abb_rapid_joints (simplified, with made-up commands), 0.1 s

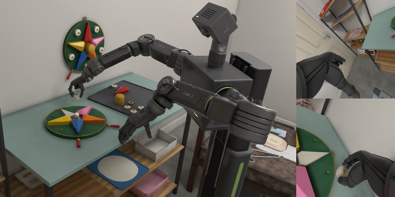R joints 100 77 -120 92 58 -46 61, 529 -504 85, -1 0 -100, 88 -48 -1, 30, tips 12 18 104, 20 60 105, 4 60 105, -9 35 47, -18 35 43. L joints 134 60 -119 142 74 -73 83, 408 178 259, 0 0 -100, -100 0 0, 81, tips 13 10 103, 18 -89 104, 3 -90 105, -11 -90 102, -24 -88 86. Torso joints 701. Base. Camera 684 1003 831, -31 -84 -44, -95 30 10
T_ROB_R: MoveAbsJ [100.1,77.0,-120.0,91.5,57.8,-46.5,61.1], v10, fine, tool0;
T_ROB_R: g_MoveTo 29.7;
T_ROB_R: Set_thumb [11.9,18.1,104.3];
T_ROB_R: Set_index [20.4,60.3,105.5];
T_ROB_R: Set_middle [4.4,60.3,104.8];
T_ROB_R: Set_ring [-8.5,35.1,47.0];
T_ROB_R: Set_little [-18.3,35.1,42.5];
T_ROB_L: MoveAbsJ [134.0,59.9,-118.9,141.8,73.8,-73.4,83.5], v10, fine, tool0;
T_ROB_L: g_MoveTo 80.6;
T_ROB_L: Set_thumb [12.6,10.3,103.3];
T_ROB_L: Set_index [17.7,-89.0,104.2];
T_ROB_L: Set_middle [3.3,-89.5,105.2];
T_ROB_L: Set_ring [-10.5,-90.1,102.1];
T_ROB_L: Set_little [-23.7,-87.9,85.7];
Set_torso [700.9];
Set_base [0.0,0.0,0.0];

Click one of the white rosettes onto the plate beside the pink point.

T_ROB_R: MoveAbsJ [97.5,72.6,-122.1,88.2,56.9,-41.1,62.9], v200, fine, tool0;
T_ROB_R: g_MoveTo 15.0;
T_ROB_R: Set_thumb [15.5,50.9,91.4];
T_ROB_R: Set_index [18.0,42.1,100.3];
T_ROB_R: Set_middle [4.3,44.2,98.8];
T_ROB_R: Set_ring [-8.9,34.5,47.8];
T_ROB_R: Set_little [-17.9,35.1,42.3];
T_ROB_L: MoveAbsJ [134.0,59.9,-118.9,142.0,73.7,-73.4,83.7], v10, fine, tool0;
Set_torso [701.9];
